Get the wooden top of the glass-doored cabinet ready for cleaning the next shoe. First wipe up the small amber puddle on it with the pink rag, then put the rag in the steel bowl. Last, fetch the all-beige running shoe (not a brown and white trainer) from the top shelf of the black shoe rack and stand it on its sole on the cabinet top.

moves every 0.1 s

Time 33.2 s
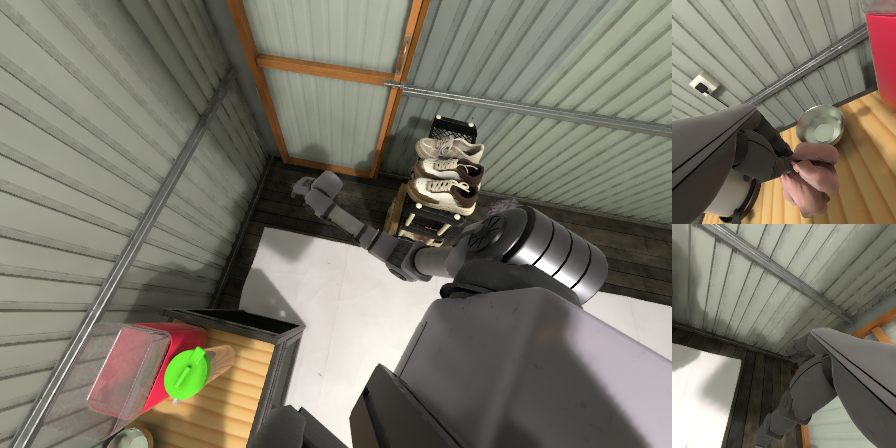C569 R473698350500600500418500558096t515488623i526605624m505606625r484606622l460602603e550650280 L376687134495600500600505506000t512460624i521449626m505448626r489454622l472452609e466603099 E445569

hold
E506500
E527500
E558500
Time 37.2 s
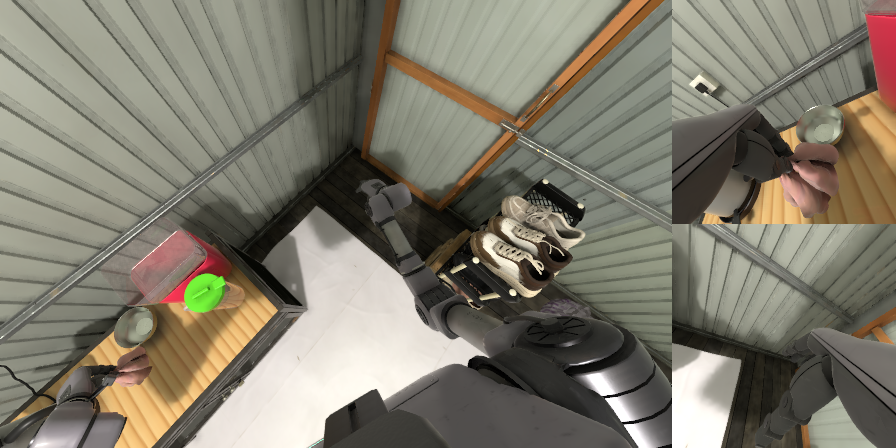C569 R533698350500600500457500590096t515488623i526605624m505606625r484606622l460602603e566650251 L343687209496600502590505456000t512460624i521449626m505448626r489454622l472452609e404603134 E474569

hold
hold
hold
hold
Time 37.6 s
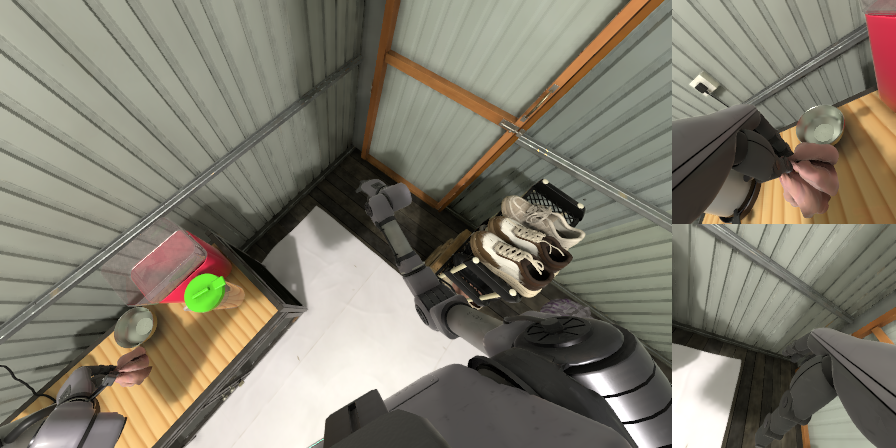C569 R533698350500600500457500590096t515488623i526605624m505606625r484606622l460602603e566650251 L343687209496600502590505456000t512460624i521449626m505448626r489454622l472452609e404603134 E474569

hold
hold
hold
hold
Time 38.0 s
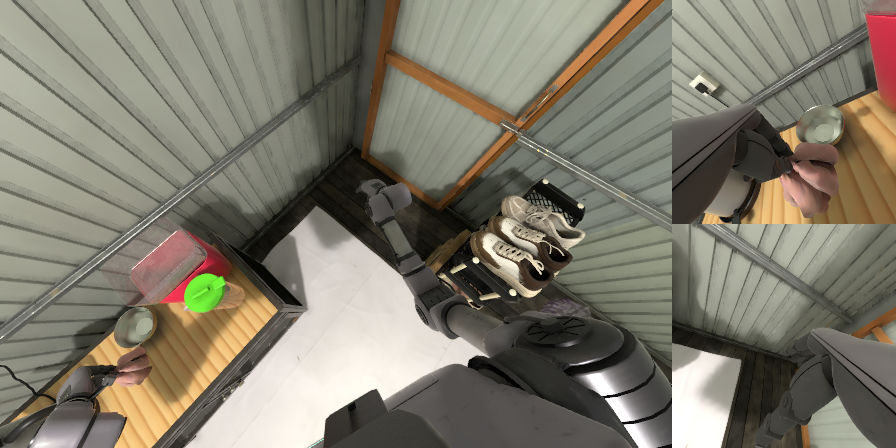C569 R533698350500600500457500590096t515488623i526605624m505606625r484606622l460602603e566650251 L343687209496600502590505456000t512460624i521449626m505448626r489454622l472452609e404603134 E474569

hold
hold
hold
hold
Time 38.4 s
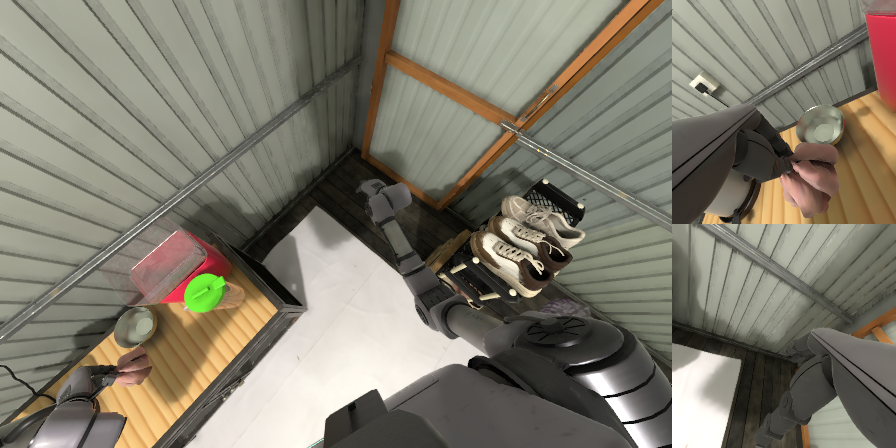C569 R533698350500600500457500590096t515488623i526605624m505606625r484606622l460602603e566650251 L343687209496600502590505456000t512460624i521449626m505448626r489454622l472452609e404603134 E474569

hold
hold
hold
hold
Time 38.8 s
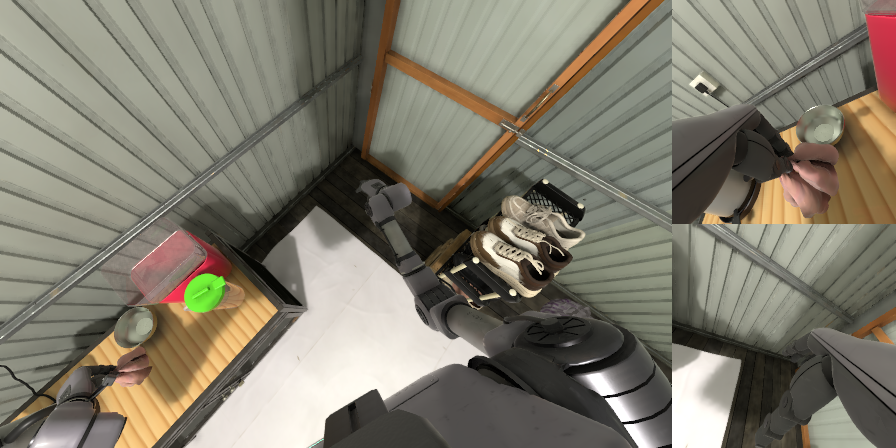C569 R533698350500600500457500590096t515488623i526605624m505606625r484606622l460602603e566650251 L343687209496600502590505456000t512460624i521449626m505448626r489454622l472452609e404603134 E474569

hold
hold
hold
hold
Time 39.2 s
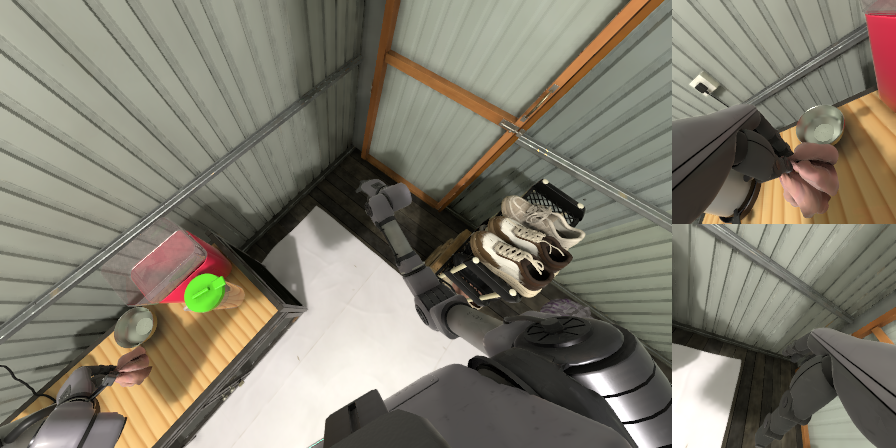C569 R533698350500600500457500590096t515488623i526605624m505606625r484606622l460602603e566650251 L343687209496600502590505456000t512460624i521449626m505448626r489454622l472452609e404603134 E474569

hold
hold
hold
hold
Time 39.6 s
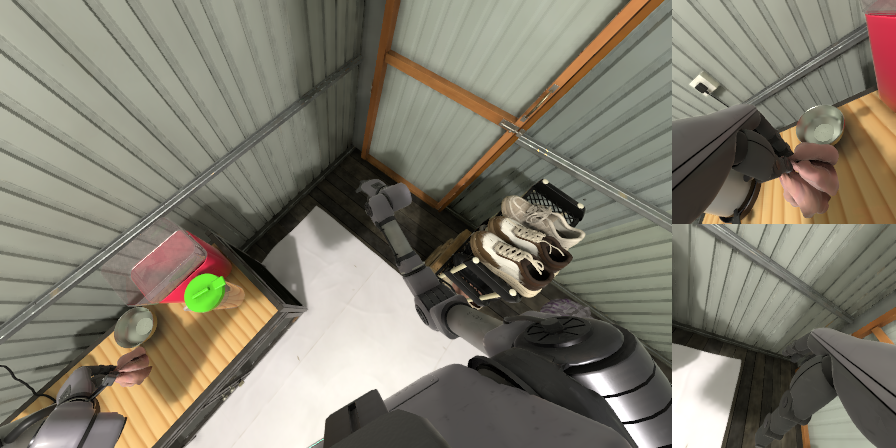C569 R533698350500600500457500590096t515488623i526605624m505606625r484606622l460602603e566650251 L343687209496600502590505456000t512460624i521449626m505448626r489454622l472452609e404603134 E474569

hold
hold
hold
hold
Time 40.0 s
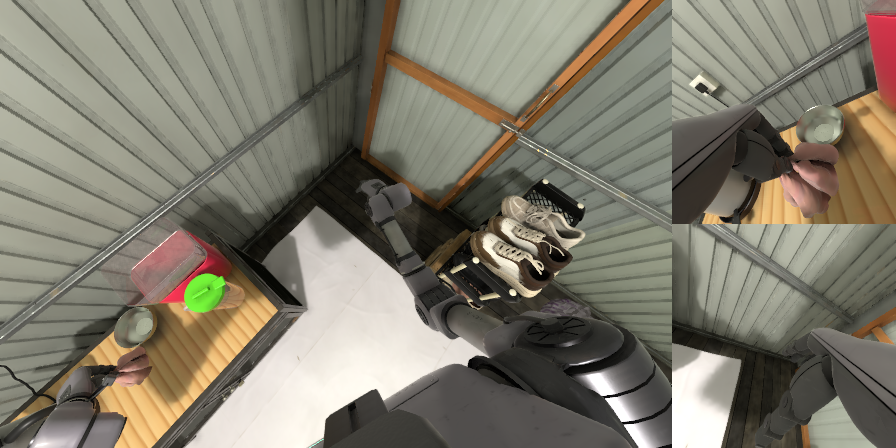C569 R533698350500600500457500590096t515488623i526605624m505606625r484606622l460602603e566650251 L343687209496600502590505456000t512460624i521449626m505448626r489454622l472452609e404603134 E474569

hold
hold
hold
hold
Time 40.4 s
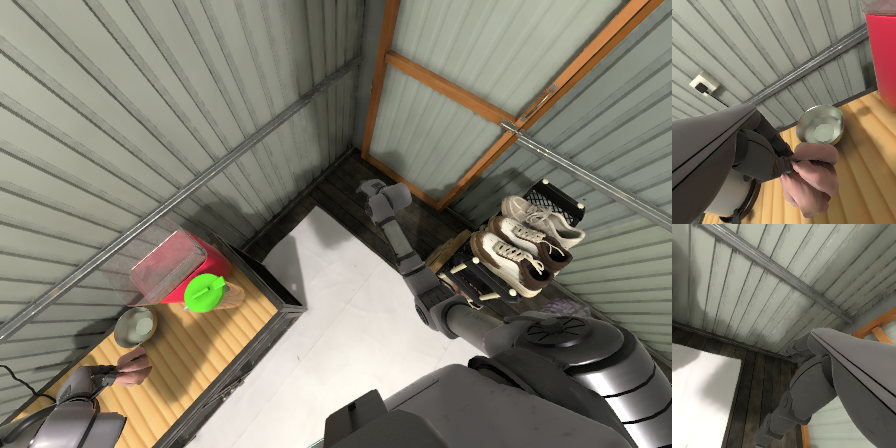C569 R533698350500600500457500590096t515488623i526605624m505606625r484606622l460602603e566650251 L343687209496600502590505456000t512460624i521449626m505448626r489454622l472452609e404603134 E474569

hold
hold
hold
hold
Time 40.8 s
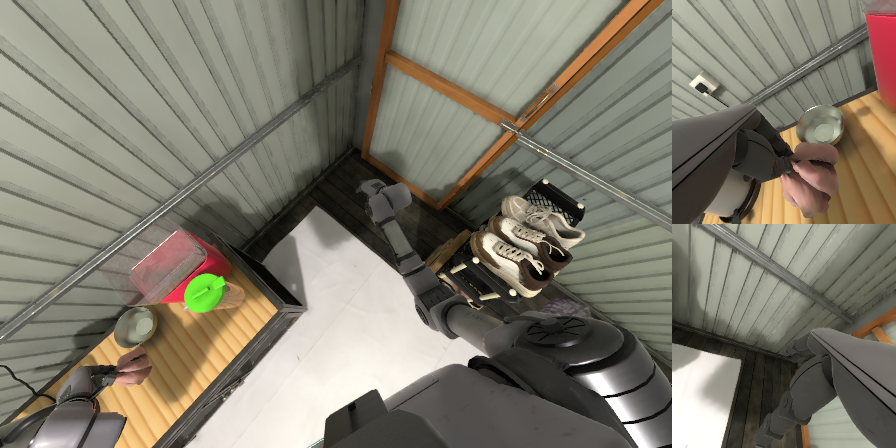C569 R533698350500600500457500590096t515488623i526605624m505606625r484606622l460602603e566650251 L343687209496600502590505456000t512460624i521449626m505448626r489454622l472452609e404603134 E474569

hold
hold
hold
hold
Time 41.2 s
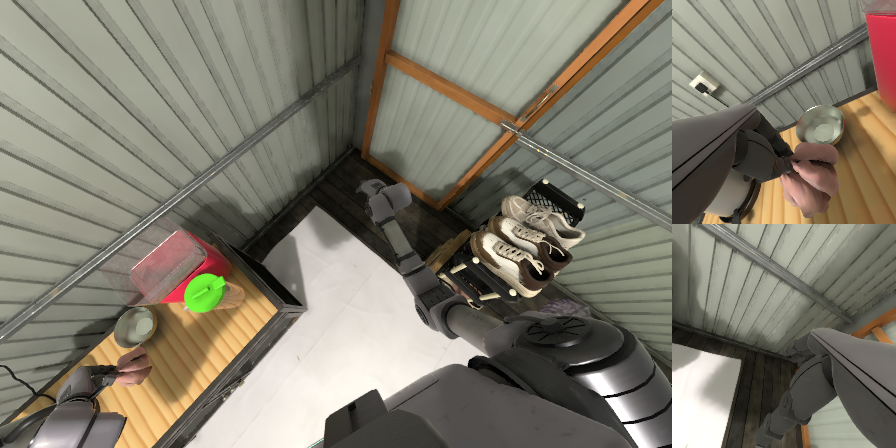C569 R533698350500600500457500590096t515488623i526605624m505606625r484606622l460602603e566650251 L343687209496600502590505456000t512460624i521449626m505448626r489454622l472452609e404603134 E474569

hold
hold
hold
hold
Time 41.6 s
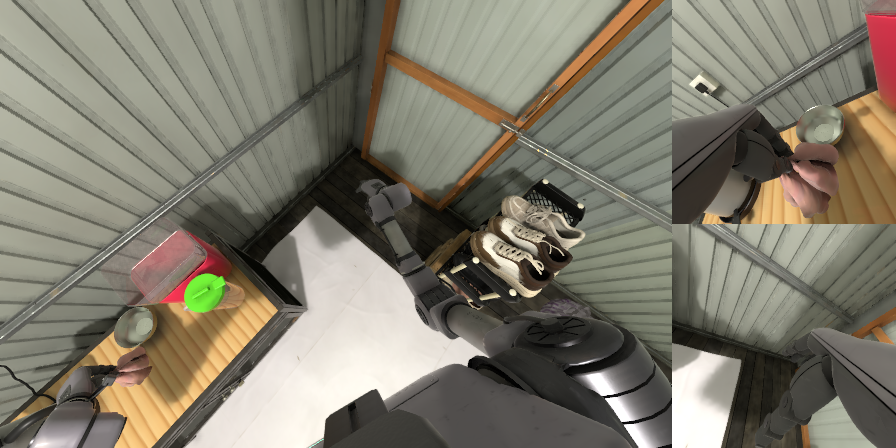C569 R533698350500600500457500590096t515488623i526605624m505606625r484606622l460602603e566650251 L343687209496600502590505456000t512460624i521449626m505448626r489454622l472452609e404603134 E474569

hold
hold
hold
hold
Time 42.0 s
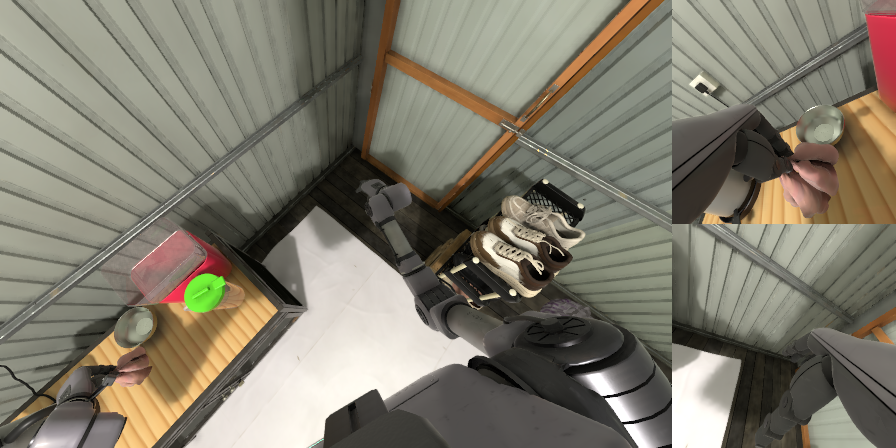C569 R533698350500600500457500590096t515488623i526605624m505606625r484606622l460602603e566650251 L343687209496600502590505456000t512460624i521449626m505448626r489454622l472452609e404603134 E474569

L494501507
L488501516
L481501527
L474501534500500501500
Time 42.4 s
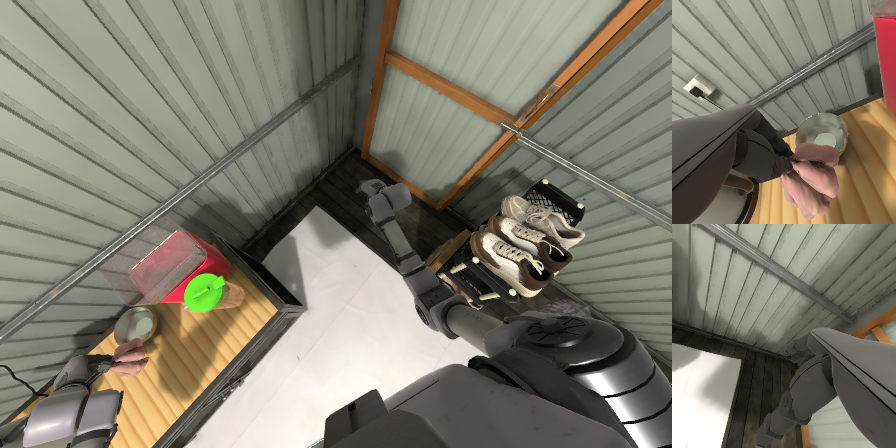C569 R533698350500600500457500590096t515488623i526605624m505606625r484606622l460602603e566650251 L336687217496600502590505456000t512460624i521450626m505448626r489454622l472452609e407613140 E474569

L472502539
L472503539
L475506535
L479511528
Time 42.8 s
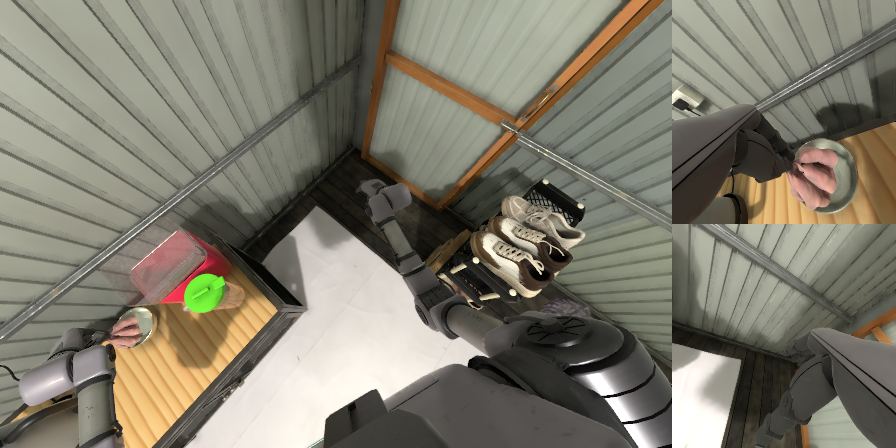C569 R533698350500600500457500590096t515488623i526605624m505606625r484606622l460602603e566650251 L325690233496600503590505456000t512460624i521449626m505448626r489454622l472452609e409629164 E474569

L487518517
L494524508
L499527502
L500527500
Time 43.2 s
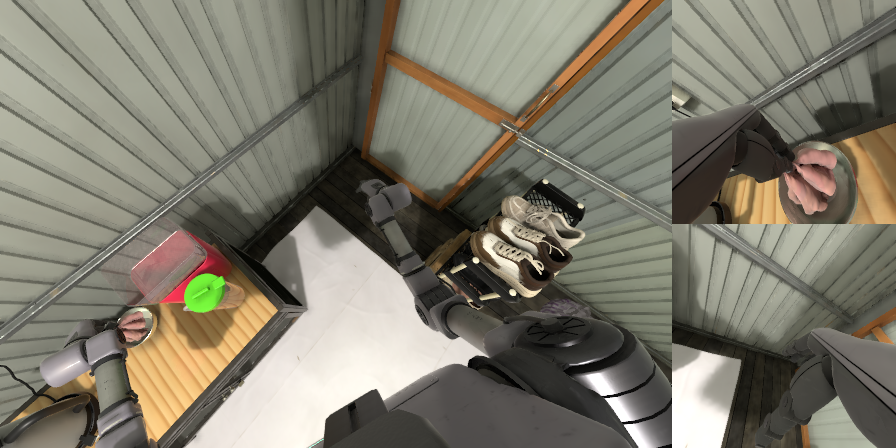C569 R533698350500600500457500590096t515488623i526605624m505606625r484606622l460602603e566650251 L322700237496600502590505456000t512460624i521450626m505448626r489454622l472452609e411633178 E474569

L499526499
L500526499500500500500
L501524500
L500520500
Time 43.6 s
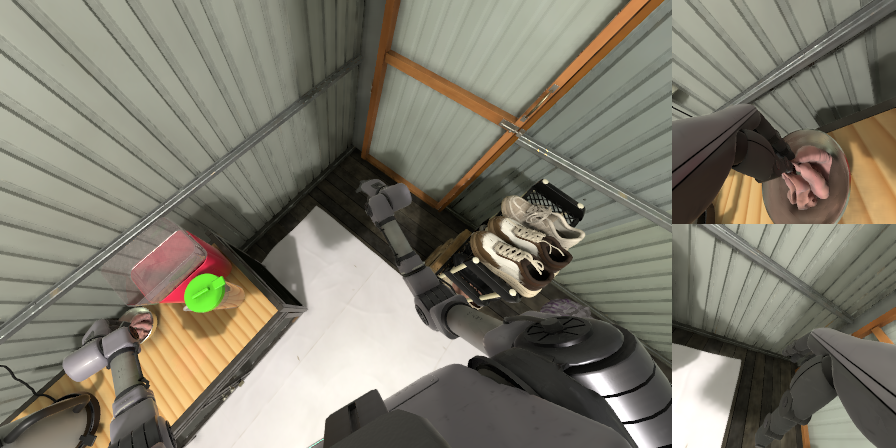C569 R533698350500600500457500590096t515488623i526605624m505606625r484606622l460602603e566650251 L323711237496600502590505456000t512460624i521450626m505448626r489454622l472452609e412634187 E474569

L500511500
hold
hold
hold
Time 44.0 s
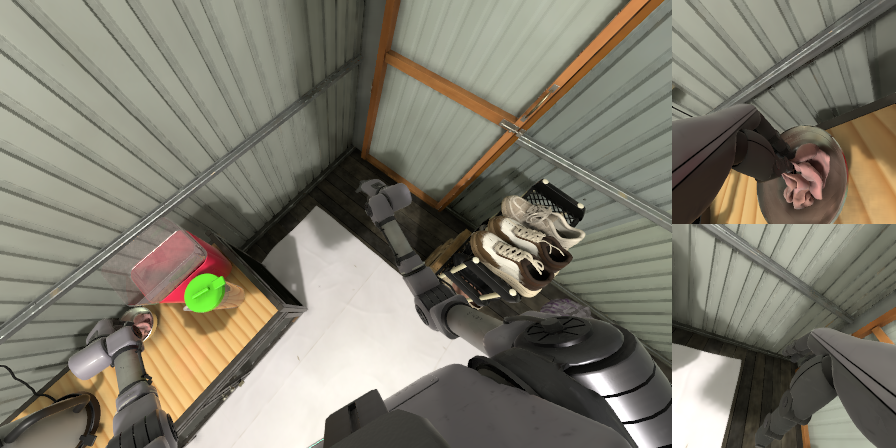C569 R533698350500600500457500590096t515488623i526605624m505606625r484606622l460602603e566650251 L323713237496600502590505456000t512460624i521449626m505448626r489454622l472452609e412634189 E474569

hold
hold
Lt509458475i498525487m500513492r500499500l500499500
Lt506475487i499510495m500503496r499491501l499494501
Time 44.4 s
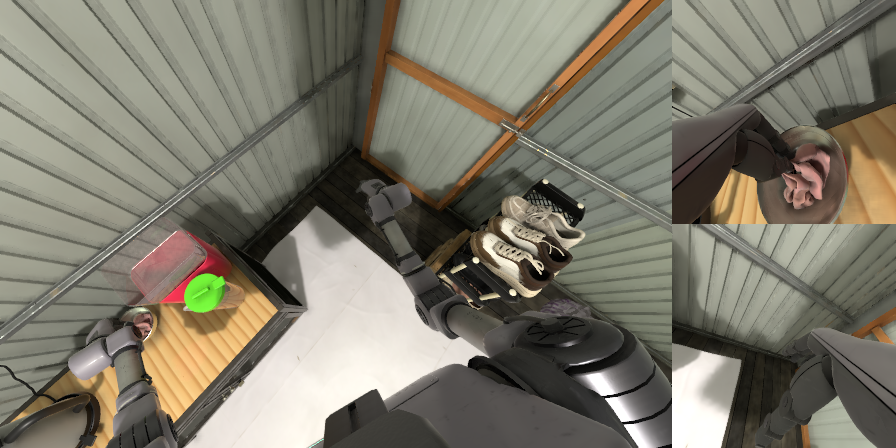C569 R533698350500600500457500590096t515488623i526605624m505606625r484606622l460602603e566650251 L323713237495600502590505456000t512460624i521449626m505448626r489453622l472452609e412634189 E474569

Lt503505498i501489500m500487499r498480502l496480501
Lt503522501i502477500m500482500r497472501l495476501
Lt504526501i502476499m500484500r498481499l496483500
Li502482499m500486500r499490498l499493499
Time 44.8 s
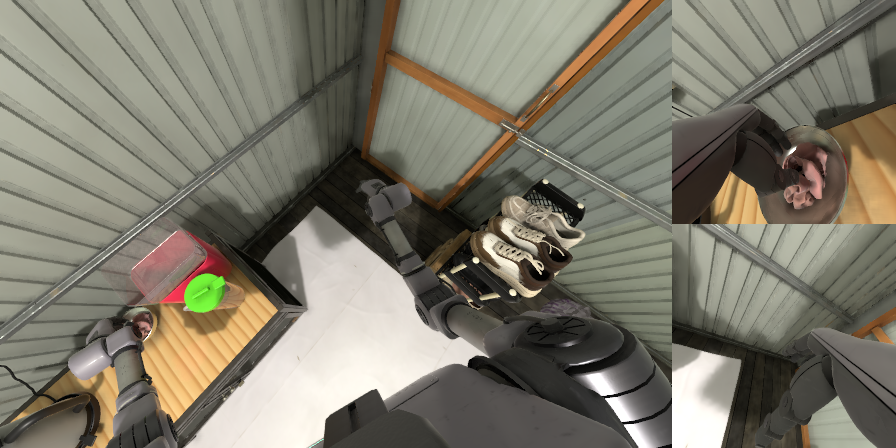C569 R533698350500600500457500590096t515488623i526605624m505606625r484606622l460602603e566650251 L323713237495600502590505456035t515479625i523427625m505430625r487427623l467429610e412634189 E474569

Lt500507500i501494500m500493500r500497499l499495499
hold
Lr500499500
Lt500499500i500501500
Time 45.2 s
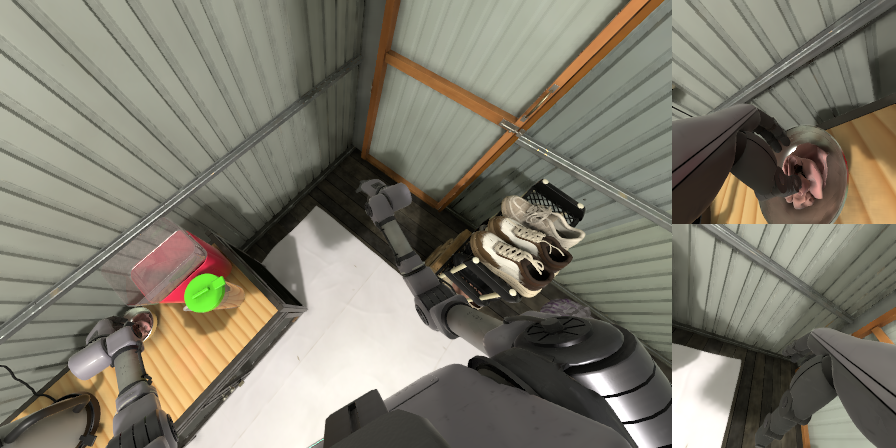C569 R533698350500600500457500590096t515488623i526605624m505606625r484606622l460602603e566650251 L323713237495600502590505456043t515482624i523424626m505425625r487425622l466425609e412634189 E474569

L500497500
L500489500
L499479500
L499468499
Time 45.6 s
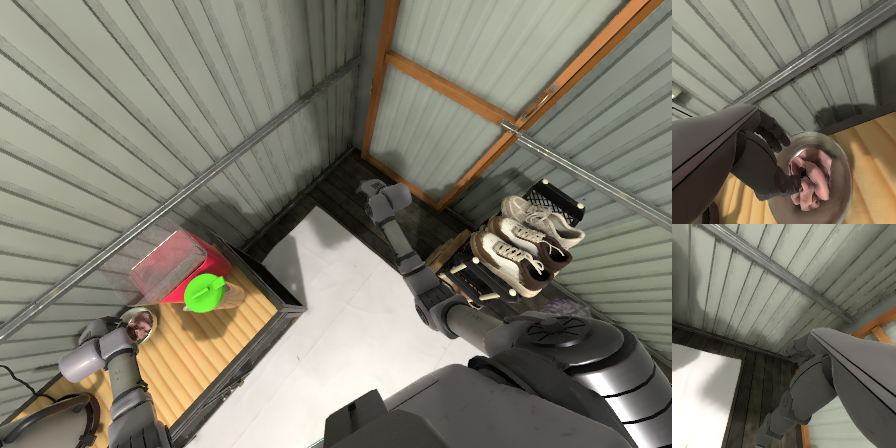C569 R533698350500600500457500590096t515488623i526605624m505606625r484606622l460602603e566650251 L322706237495600502590505456042t515482624i523425625m505425625r487425622l466425609e412634185 E474569

L500460500
L501456500
R502499501500501500500 L505462496499502500500
R509494502500503500500 L516475485494505501500
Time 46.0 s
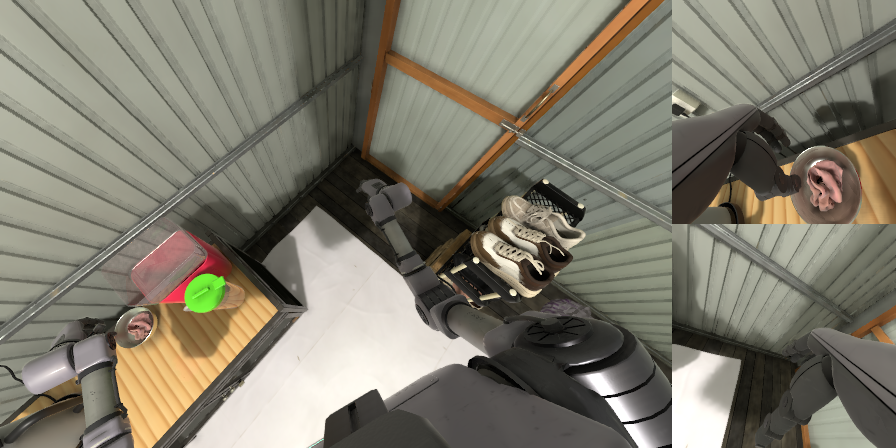C569 R534698350500600500458500591096t515488623i526605624m505606625r484606622l460602603e567650251 L324689235494600501589505454042t515482624i523425625m505425625r487425622l466425609e409631171 E474569

R518488504500505500500 L529490475491509502500
R528482507500509500500 L540503473490511502500
R534477509500511500500 L545510475490512501500
R537474511500512500500 L547512479491512500500
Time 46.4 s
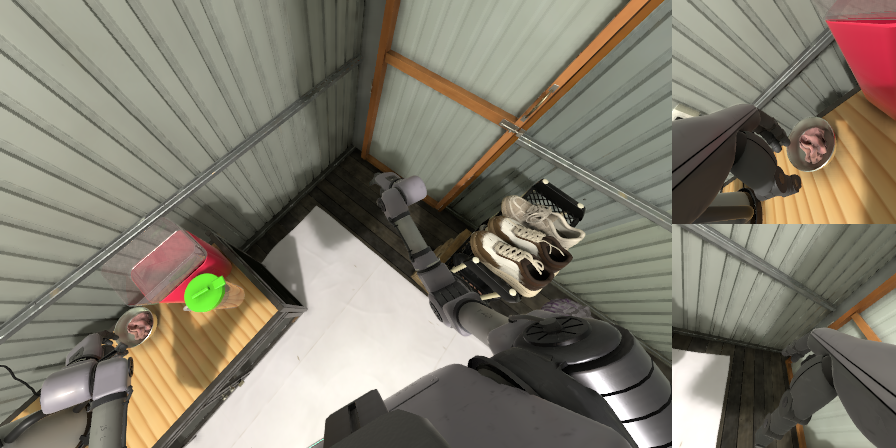C569 R544690353500600500469500595096t515488623i526605624m505606625r484606622l460602603e575649253 L339689225490599488581501442042t515482624i523425625m505425625r487425622l466425609e412626152 E474569

R538473511500513500500 L548511481493512499500
R538473510500513499500 L550510483494512498500
R537474510500512499500 L550508484494511497500
R537474511500512500500 L549506485495511497500
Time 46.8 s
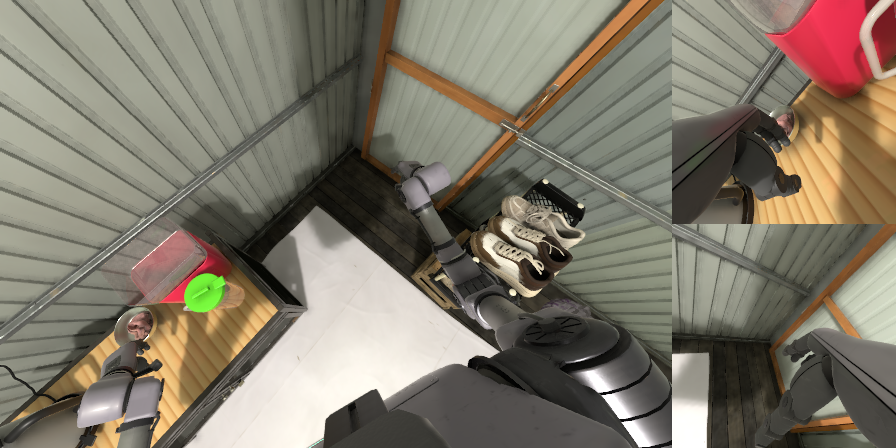C569 R563677358500600500490500599096t515488623i526605624m505606625r484606622l460602603e590644257 L363693216489597479568492427042t515482624i523425625m505425625r487425622l466425609e418622138 E474569

R538474511500513500500 L549505486496510496500
R538474510500513500500 L551503486497509495500
R538474510500512500500 L551500486498509495500
R537474510500512499500 L550498486498509496500
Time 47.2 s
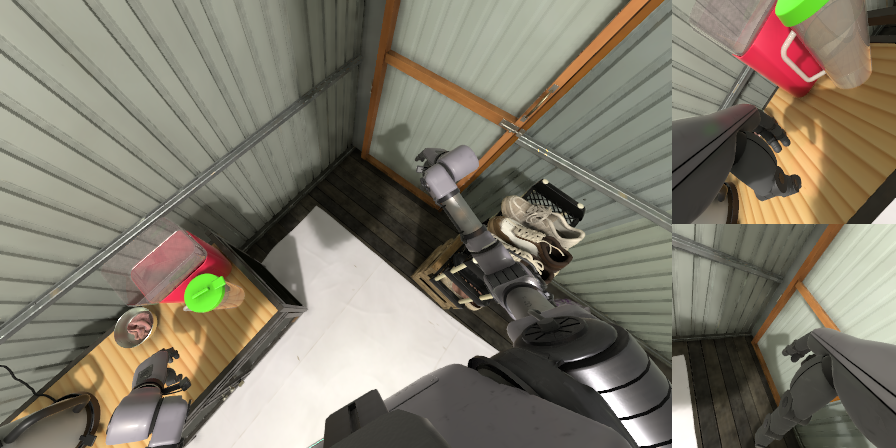C569 R580665362500600500509500600096t515488623i526605624m505606625r484606622l460602603e606635262 L385693209492597477556485419042t515482624i523425625m505425625r487425622l466425609e425618127 E474569

R537474510500513499500 L549495487499509496500
R538473511500513500500 L549491487499508495500
R538474511500512500500 L548488487499507495500
R537474510500512500500 L546486488500506495500
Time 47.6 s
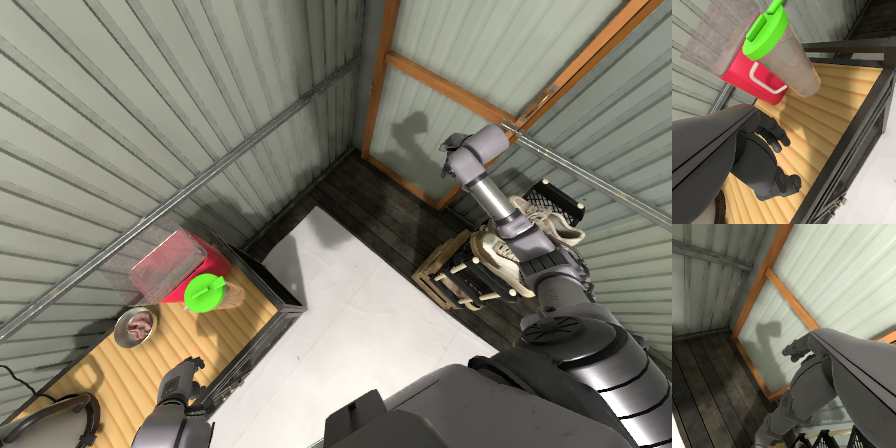C569 R597654367500600500528500596096t515488623i526605624m505606625r484606622l460602603e620622267 L407689203495597476545481413042t515482624i523425625m505425625r487425622l466425609e435614118 E474569

R533476509500511500500 L541485489501505496500
R525482507500508499500 L530488492501504497500
R517488505500506499500 L520492495500503497500
R507495502500503500500 L508496498
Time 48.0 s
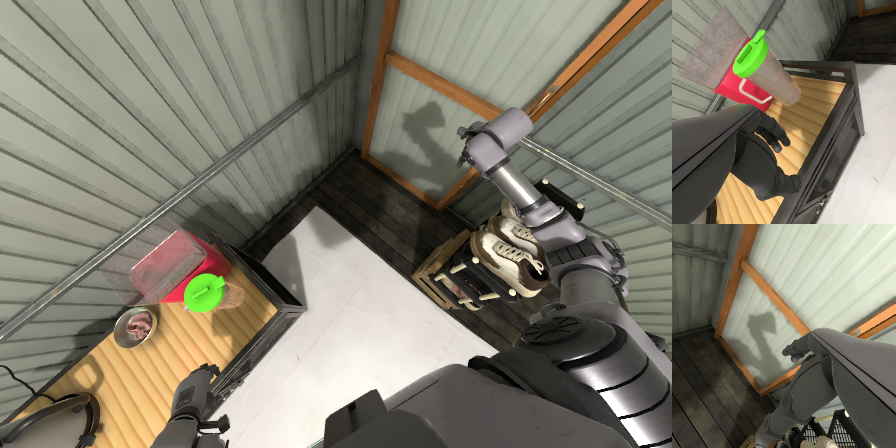C569 R607647370500600500539500592096t515488623i526605624m505606625r484606622l460602603e627612270 L419684200497597478540480410042t515482624i523425625m505425625r487425622l466425609e444610112 E474569

hold
R500500500 L499500500500500500500
R500500500 L500500500
hold
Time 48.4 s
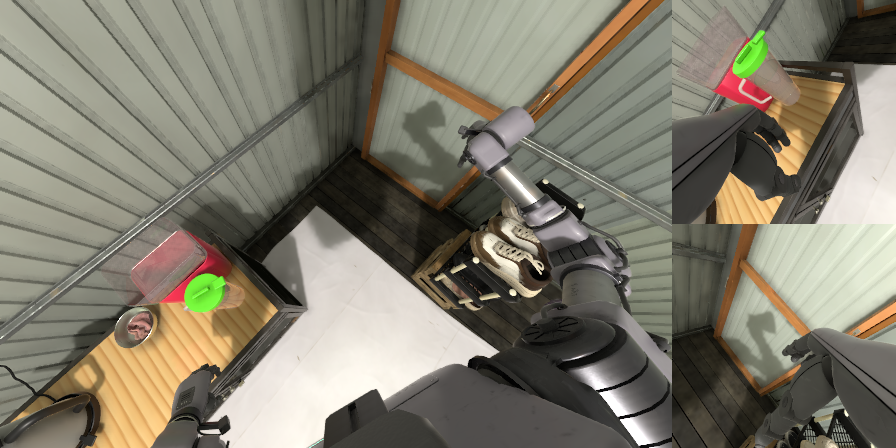C569 R607647370500600500539500592096t515488623i526605624m505606625r484606622l460602603e627611270 L419684200498597477540480410042t515482624i523425625m505425625r487425622l466425609e444610112 E474569

hold
hold
hold
hold
